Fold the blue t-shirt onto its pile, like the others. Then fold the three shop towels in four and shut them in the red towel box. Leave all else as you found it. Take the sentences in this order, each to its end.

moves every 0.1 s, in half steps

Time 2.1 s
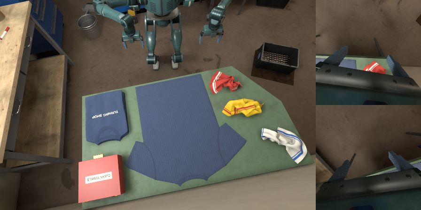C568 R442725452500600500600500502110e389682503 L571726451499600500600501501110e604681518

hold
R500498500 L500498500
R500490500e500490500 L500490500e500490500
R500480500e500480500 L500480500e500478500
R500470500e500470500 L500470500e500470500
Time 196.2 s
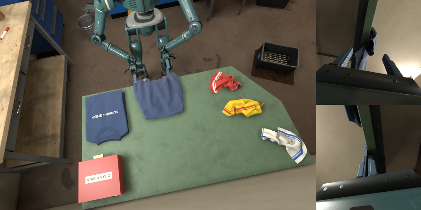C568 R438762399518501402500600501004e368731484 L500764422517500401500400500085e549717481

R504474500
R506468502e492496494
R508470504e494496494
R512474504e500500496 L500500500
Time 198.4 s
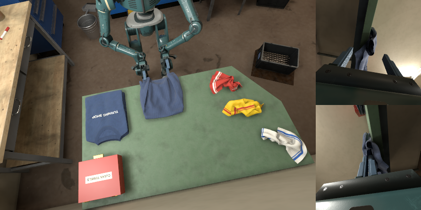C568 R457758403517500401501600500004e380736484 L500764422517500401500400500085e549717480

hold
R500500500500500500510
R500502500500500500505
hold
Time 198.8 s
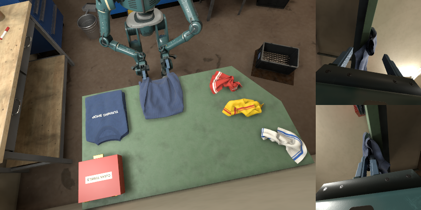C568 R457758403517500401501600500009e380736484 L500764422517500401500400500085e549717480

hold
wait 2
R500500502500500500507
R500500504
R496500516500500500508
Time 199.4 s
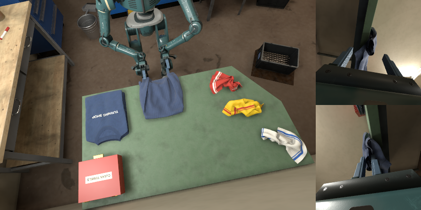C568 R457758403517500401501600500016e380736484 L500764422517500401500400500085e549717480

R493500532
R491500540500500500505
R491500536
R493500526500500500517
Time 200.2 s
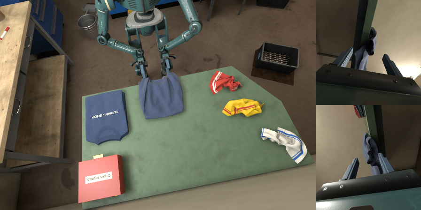C568 R453759413517500401501600500060e375735489 L500764422517500402500400500085e549717480

R482516500
R484516500500500500516
R486512498
R492508498
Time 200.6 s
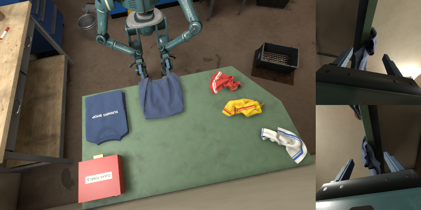C568 R449762412517500401501600500085e373735489 L500764422517500401500400500085e549717481

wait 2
R500500500
hold
R502500498 L500500498
R506500496 L500502494
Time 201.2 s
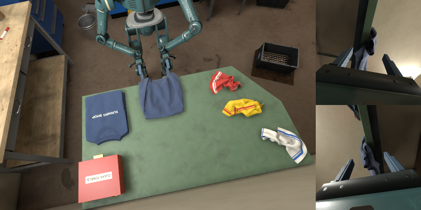C568 R449763412517500401501600500085e373735489 L500764422517500401500400500085e549717480

R514498494 L500504488
R518498490 L502504482
R516498484 L502504478
R512500480 L502502478
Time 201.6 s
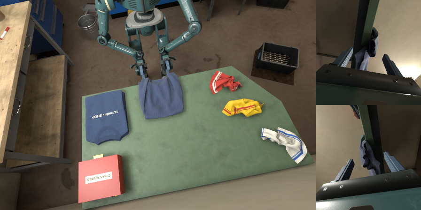C568 R452762410517500401501600500085e376735487 L500765418517500401500400500085e548717480

R508500480500500500497 L504500478500500500497
R506500480 L504500478
R506500478500500500497 L504500478e496492488
R503500476 L504500480
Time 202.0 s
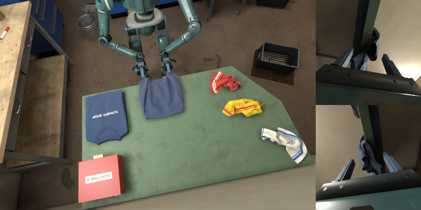C568 R454762406517500401501600500080e379736485 L501765414517500402500400500082e548716478

R504502478 L502500482
R504500482 L504500486
R502500490 L502500492500500500497
hold
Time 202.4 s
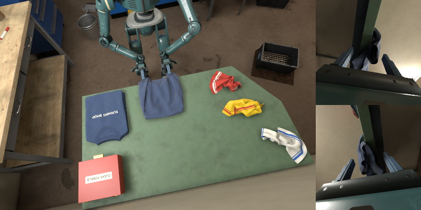C568 R454762401517500401501600500080e380736483 L502765410517500402500400500082e547715477

R500500500
L500500500
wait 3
R500500500500500500487 L500500500500500500489
hold
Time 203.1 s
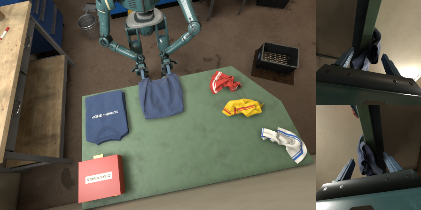C568 R454762401517500401501600500075e380736483 L502765410517500402500400500075e547715477

hold
hold
R500500500500500500488 L500498500500500500487
hold
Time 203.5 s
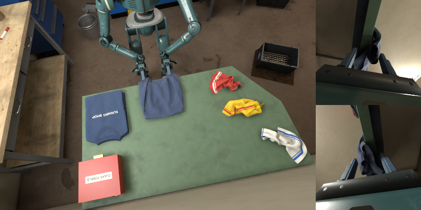C568 R454762401517500401501600500063e380736483 L502765410517500401500400500063e547715477

hold
hold
R500500500500500500487 L500500500500500500490
L500500500500500500490
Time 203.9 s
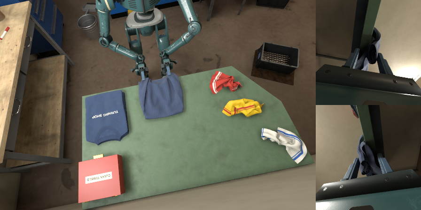C568 R454762401517500401501600500051e380736483 L502765410517500402500400500050e547715477

L500500500500500500495
hold
hold
hold
R500500500500500500490 L500498500500500500490
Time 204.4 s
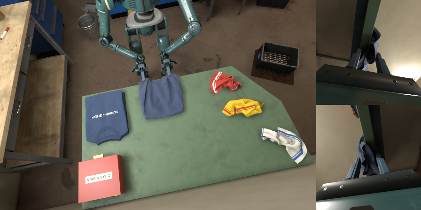C568 R454762401517500401501600500042e380736483 L502765410517500402500400500041e547715477

R500500500500500500490
R500500500500500500490 L500500500500500500497
R500500500500500500496
hold
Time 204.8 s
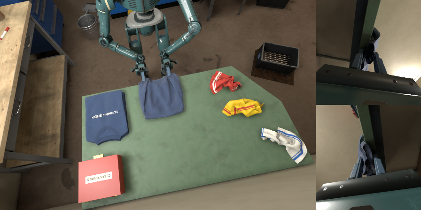C568 R454762401517500401501600500029e380736483 L502764410517500402500400500029e547715477

L500500500
R500500500500500500490 L500500500500500500490
hold
hold
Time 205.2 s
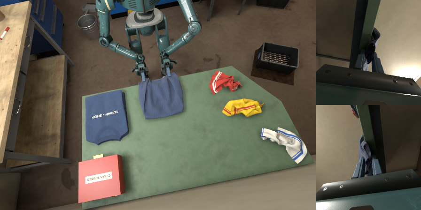C568 R454762401517500401501600500019e380735483 L502764410517500402500400500019e547715477

hold
R500500500500500500490 L500498500500500500490
hold
hold
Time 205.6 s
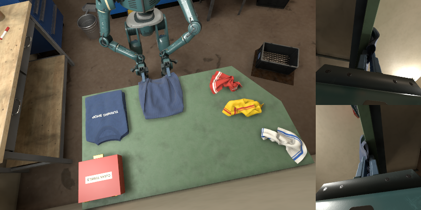C568 R454762401517500401501600500009e380735483 L502764410517500402500400500010e548715477

hold
R500504502500500502495 L500500500500500500495
R500504502500500502495 L500500500500500500495
hold
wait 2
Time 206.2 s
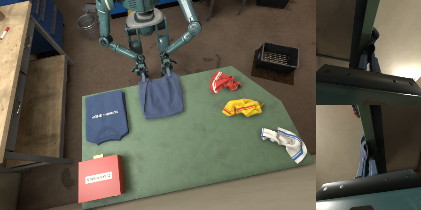C568 R454762401517499401501600499006e380736483 L502764410517500402500400500008e548715477

hold
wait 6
R500492498506500500500 L500488496504500502500
R500478492512500502500 L502474492508500502500
R500460486516500504500 L504456488514500502500
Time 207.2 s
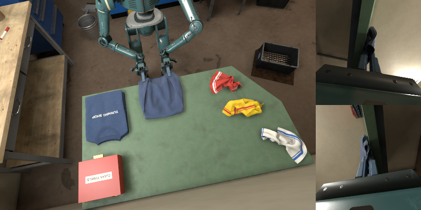C568 R454759400517505402500600505006e379735483 L502760409517505402501400495008e550713476

R502444482518500504500e482488484 L504442484518500504500e538452485
R504436482520500504500e485486476 L504436482520500504500e536448483
R502436480520500504500e491488474 L504438482520500504500e534450487
R502434480522502502500e497486468 L504436484522500504500e532450489
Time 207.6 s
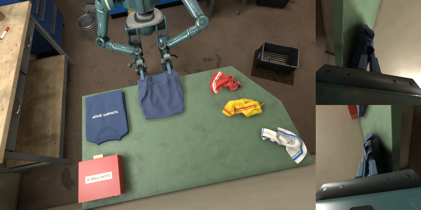C568 R455745396517521404497598520006e376733479 L503747405517521404504402480008e558702473

R504436482522502504500 L504436484522500504500e528450491
R504436482522500504500 L504436484522500504500e526448491
R504436482524500503500 L502438484524500503500e522448490
R502436484524502503500 L502436486524500503500e518446490
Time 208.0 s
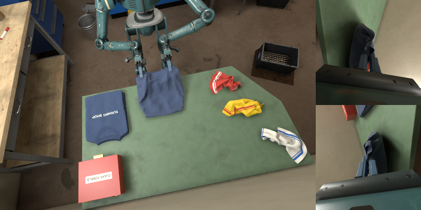C568 R456731393516538409494593537006e377729470 L503732401516538409506407463008e563691471

R502436488524502503500 L502436490524500505500e516446492
R502436490524500501500 L504438492522500506500
R502436492524500503500 L502438494522500504500
R502436498524500503500 L500438498524500503500
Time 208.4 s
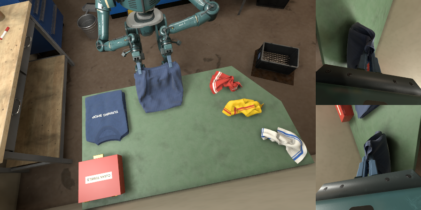C568 R456716391515554417491584553006e383724459 L504718399515553417509415448008e566680470

R502436502522500504500 L500438504524500503500
R500434506522502504500 L500434510522500504500
R498432512522502504500 L498434514522500504500e500448494
R498432518522500502500 L496434518522500504500e498448494
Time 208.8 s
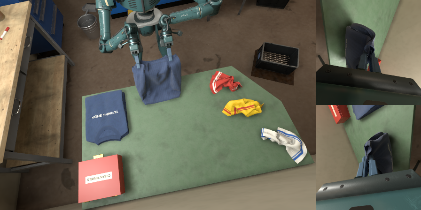C568 R456702393513567427489574566006e392716448 L503703402513567427512426434008e567669468

R498432520522500502500e531446453 L496432520522500504500e496452496
R500434522520500502500e484400432 L497436524520500504500
R498436522518500502500e448362427 L495442526520500502500
R493438526520500504500e449358445 L495442528520500502500
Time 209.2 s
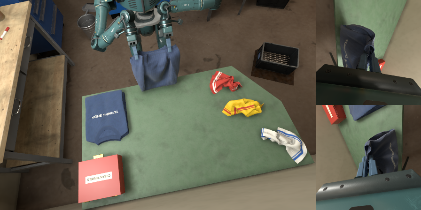C568 R455689397511576436487565575006e391695435 L503691406511576436513435425008e566660467

R493440532522500504500e465370465 L495440532520500504500
R495440536522500502500e476388481 L495444534522500504500
R495444536522500502500e482400490 L495448536522500504500
R493450540522500502500e486412496 L493452540520500504500e492456504
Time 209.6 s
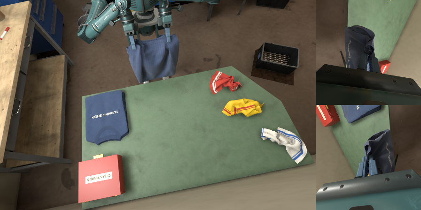C568 R454676405509585448486552584006e385670430 L501678414509586449515448416008e564651467

R493454546522500504500e490422502 L493456546520500502500e494444512
R493456552520498504500e490428506 L491458552520500502500e496434520
R491458558520498502500e488432510 L489460558520498504500e497434524
R489462566520500502500e488436512 L489464566520498504500e499446524
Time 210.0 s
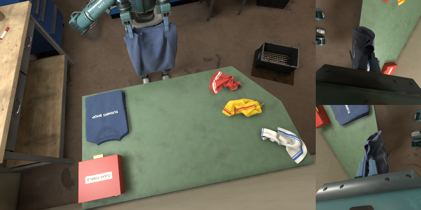C568 R451666418507593464485537592006e382653431 L499667427506593464516463408008e563638471

R488466570520500504500e488438516 L490466570520500504500e499450526
R491472562518498504500e488444516 L491474560518500502500e498460522
R493480546512498502500e488456516 L493484544512500502500e498470518
R497492524508500500500e492474510 L495492524508500502500e500482514
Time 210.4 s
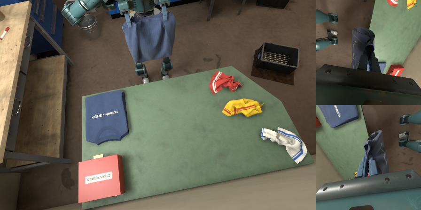C568 R449661430505596473484527595006e380641435 L497662438505596473516473405008e563629476

R498498508 L498496510
hold
hold
hold
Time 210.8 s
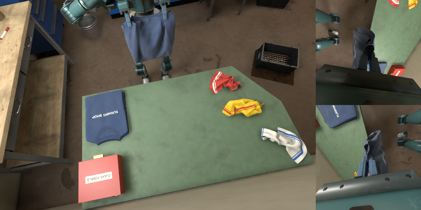C568 R449661430505597475484526595006e379640435 L497662439504597474517474405008e563628477

hold
hold
hold
hold
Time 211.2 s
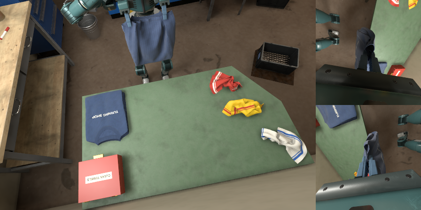C568 R449661430505597475484526595006e379640435 L497662439504597474517474405008e563628477

hold
hold
hold
hold
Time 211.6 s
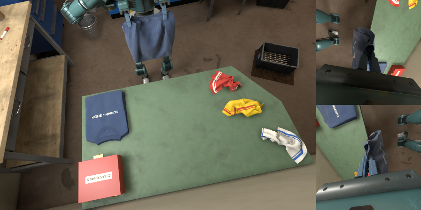C568 R449661430505597475484526595006e379640435 L497662439504597474517474405008e563628477

hold
hold
hold
hold
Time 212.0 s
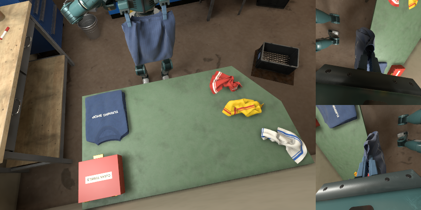C568 R449661430505597475484526595006e379640435 L497662439504597474517474405008e563628477

hold
hold
hold
hold
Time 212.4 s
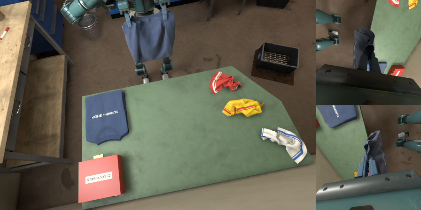C568 R449661430505597475484526595006e379640435 L497662439504597474517474405008e563628477

hold
hold
B501499500
B502497500
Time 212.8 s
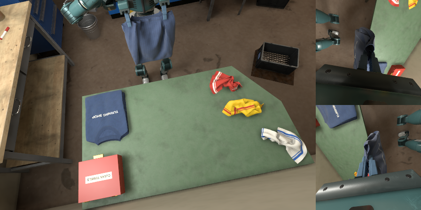C568 R449661430505597474484526595006e379640435 L497662439504597474517474405008e562628477

R500500500 B502494500
B503490500
B504486500
B505483500
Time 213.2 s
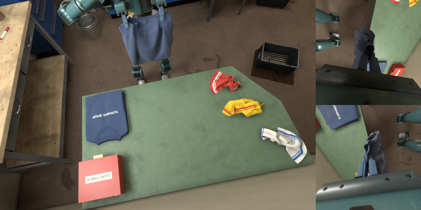C568 R444661428505597474484526595006e375640433 L492662436504597474517474405008e559628475

B506481500
B507478500
B508475500
B509473501
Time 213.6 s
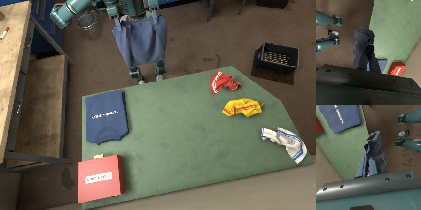C568 R436661424505597474484526595006e366640428 L484662432504597474517474405008e550628470

B510471501
B510469500
B510467500
B511465500
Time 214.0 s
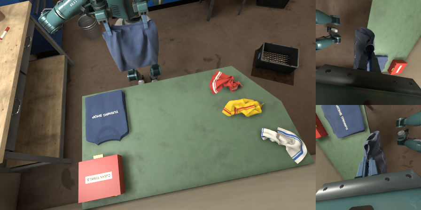C568 R424661417505597475484526595006e354640422 L471662425504597474517474405008e537628463

L500500500 B511464500
B512463500
B512462501
B512461501
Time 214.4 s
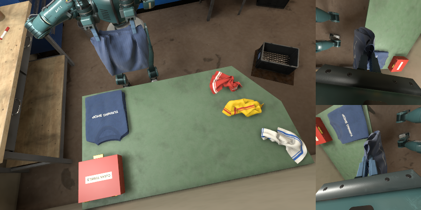C568 R407661408505597475484526595006e338640413 L454662416504597474517474405008e522628455

B512461500
B512462500
B512463500
B512463501
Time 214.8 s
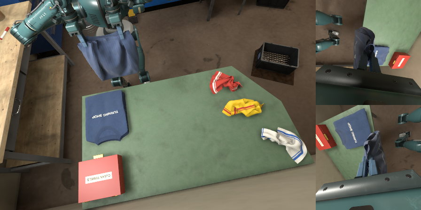C568 R391661399505597475484526595006e323640405 L439662408504597474517474405008e506628447

B512464501
B511465500
B511466500
B510468500
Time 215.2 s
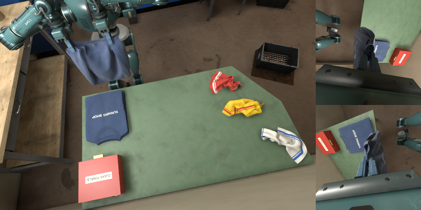C568 R377661392505597475484526595006e308640397 L425662401505597474517474405008e492628440

B509470500
B509473500
B508475500
B507478500
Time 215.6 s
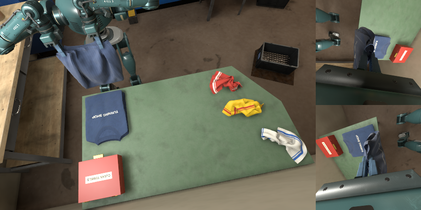C568 R367661386505597475484526595006e297640391 L415662395505597474517474405008e480628433

B506480501
B505483501
B504486500
B504490500
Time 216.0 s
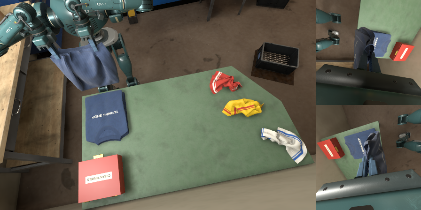C568 R359661382505597475484526595006e290640387 L407662391505597474517474405008e473628430

B503493500
R502500500500500502500
hold
R500498502
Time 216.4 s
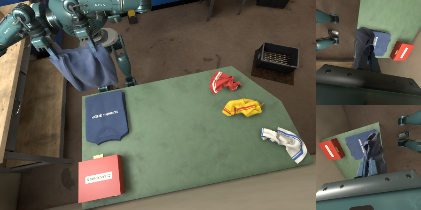C568 R358661382504597474483526595006e289640386 L406662391505597474517474405008e472628429

hold
hold
hold
hold
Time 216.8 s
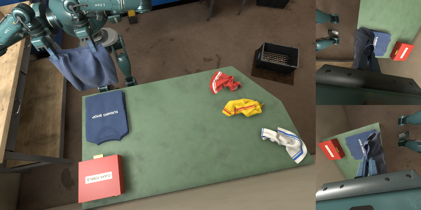C568 R358661382504597474483526595006e289640386 L406662391505597474517474405008e472628429

hold
hold
hold
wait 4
R498512500502500500500 L496510500502500500500
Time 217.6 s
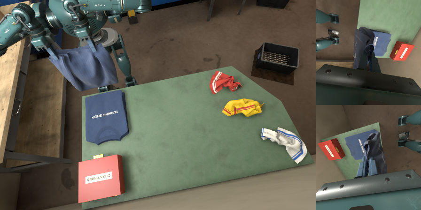C568 R358661382504597474483526595006e288640386 L406662391505597474517474405008e472628429

R494524500504500500500e484502504 L492524500504500500500
R488538498506500502500e474500509 L488538498508502502500
R486546498508500502500e472504509 L488548496510502502500
R490548496510500502500e476504509 L490550494510500502500
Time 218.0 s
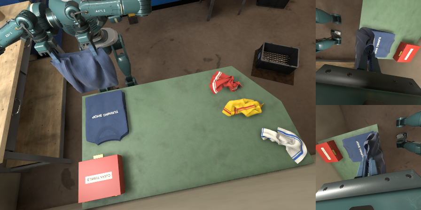C568 R356667382504597478483523596006e284641388 L404668390504598478517478404008e471631426

R494546494510500502500e480498508 L494546494510500502500
R500542488508500502500e488500504 L498540486508502502500
R503536476e496504500 L503536476
R505534464504500500500e502516494 L505532464504500502500
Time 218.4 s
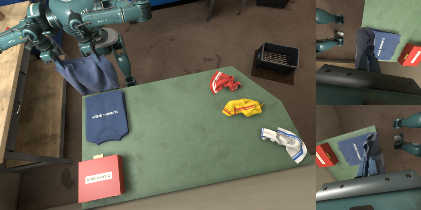C568 R356678378502599484483516597006e281641389 L403679387503599484516484403008e471636423

R507532456504500500500 L507530456
R507532454504500500500 L507532456504500500500
R507532458504500502500 L507532460506500502500
R507534462504500502500 L507530462506500502500
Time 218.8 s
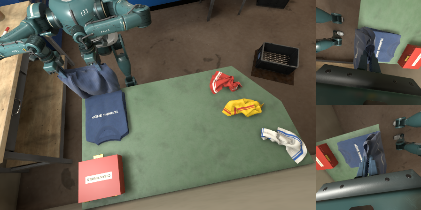C568 R357684370503599487483513598006e283646386 L405685379502599487517487402008e469641420

R507534462504500500500 L507532462506500500500
R505534462506500500500 L505532462506500500500
R505532462506500502500 L505532462504500502500
R507532464504500502500 L507532464504500502500
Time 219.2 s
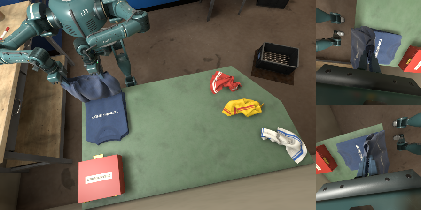C568 R359692360502600492483508598006e286651384 L406694369502600491517491402008e467646416

R509532464504500502500 L509532464506500502500
R507534462506500500500 L507532462506500502500e484510486
R507532464506500500500 L505530464506500500500e482508486
R505526472 L505522472504500500500e488516488
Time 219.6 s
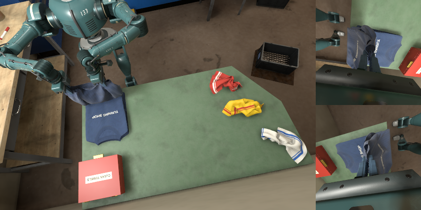C568 R360699353501600496483505598006e291655382 L408700362501600495517495402008e463649413

R504516482 L504516482e492512492
R502508492502500500500 L502508490
R500502498
R500498500500500500500
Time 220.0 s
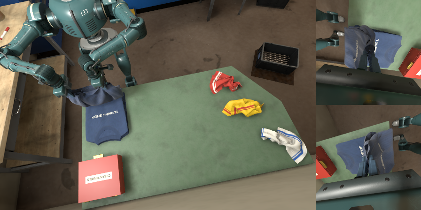C568 R361702350501600497483503599006e292656382 L409703358501600496517496401008e462650412

hold
hold
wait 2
L500498502
hold
